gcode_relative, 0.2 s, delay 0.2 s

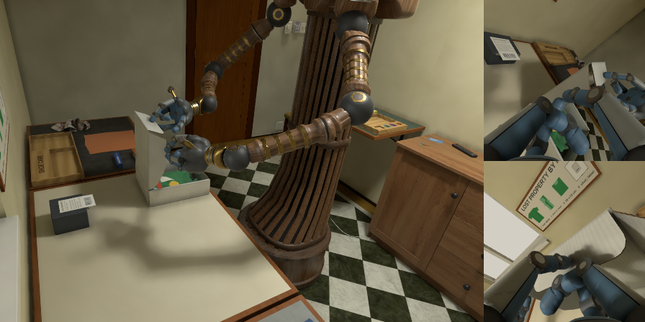R 828 14 1083, 97 22 -8, -8 0 -100, 0, tips 0 2 172, -26 0 114, 2 16 183, -140 0 161. L 837 234 1046, 46 -85 -26, 12 -23 97, 2, tips 0 9 176, -26 0 113, 0 -12 179, -139 0 161. Base. Camera 1174 1208 1568, -49 -74 -47, -86 51 9

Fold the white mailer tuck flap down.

T1 G91 G1 X-0.3 Y0.7 Z4.2 A0.0 B2.2 C0.0 S0.0
T2 G91 G1 X0.0 Y0.0 Z0.0 A0.0 B0.0 C0.0 S2.2
